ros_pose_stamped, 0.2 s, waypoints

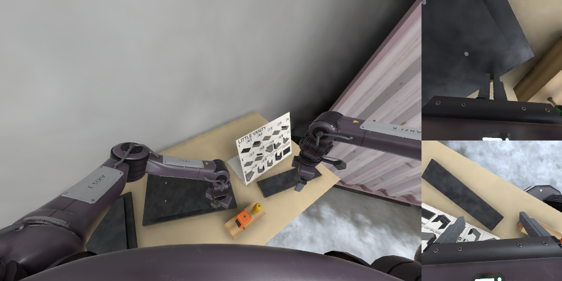R 402 -385 1004, -8 -16 -98, -90 44 0, 110. L 343 -38 829, 0 0 -100, -49 -87 1, 6. Base. Head 0 50. Camera 132 -3 1572, 64 0 -77, 0 -100 0
right_pose: {position: {x: 0.4019, y: -0.3845, z: 1.0036}, orientation: {x: 0.526, y: -0.846, z: 0.048, w: 0.076}}
right_gripper: {position: 0.1100}
left_pose: {position: {x: 0.3432, y: -0.0377, z: 0.8292}, orientation: {x: 0.967, y: -0.256, z: -0.001, w: 0.003}}
left_gripper: {position: 0.0062}
base: {forward: 0.0000, left: 0.0000, turn_left: 0.000}
head: {pan: -0.001, tilt: 0.871}

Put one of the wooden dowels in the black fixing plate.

right_pose: {position: {x: 0.4023, y: -0.3845, z: 1.0035}, orientation: {x: 0.526, y: -0.846, z: 0.049, w: 0.075}}
left_pose: {position: {x: 0.3430, y: -0.0366, z: 0.8214}, orientation: {x: 0.968, y: -0.251, z: -0.002, w: 0.002}}
left_gripper: {position: 0.0172}
base: {forward: -0.0001, left: -0.0001, turn_left: 0.000}
